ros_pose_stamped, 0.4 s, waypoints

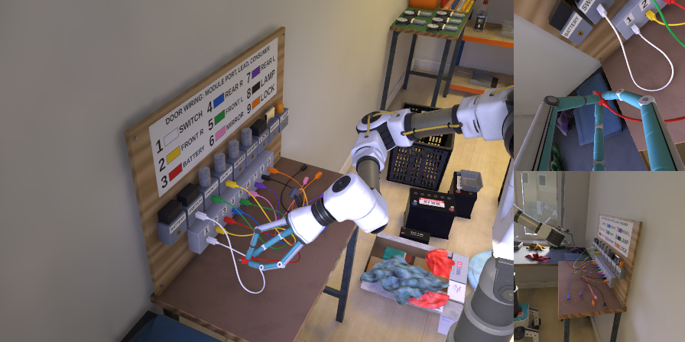R 564 133 212, 70 24 -67, -64 -21 -74, 6, tips 0 -5 197, 11 5 199, -10 5 199. Base. Camera 268 869 1025, 29 -76 -58, -93 -36 0
pose: {position: {x: 0.5642, y: 0.1335, z: 0.2123}, orientation: {x: -0.743, y: 0.532, z: -0.234, w: 0.331}}
gripper: {position: 0.0059}
thumb: {thumb_x: 0.0000, thumb_y: -0.0052, thumb_z: 0.1969}
index: {index_x: 0.0112, index_y: 0.0049, index_z: 0.1988}
middle: {middle_x: -0.0096, middle_y: 0.0046, middle_z: 0.1991}
base: {forward: 0.0000, left: 0.0000, turn_left: 0.000}

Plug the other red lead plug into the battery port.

pose: {position: {x: 0.6667, y: 0.1164, z: 0.2169}, orientation: {x: -0.630, y: 0.651, z: -0.304, w: 0.295}}
gripper: {position: 0.0183}
thumb: {thumb_x: 0.0000, thumb_y: 0.0057, thumb_z: 0.1929}
index: {index_x: -0.0188, index_y: -0.0052, index_z: 0.1858}
middle: {middle_x: 0.0202, middle_y: -0.0067, middle_z: 0.1851}
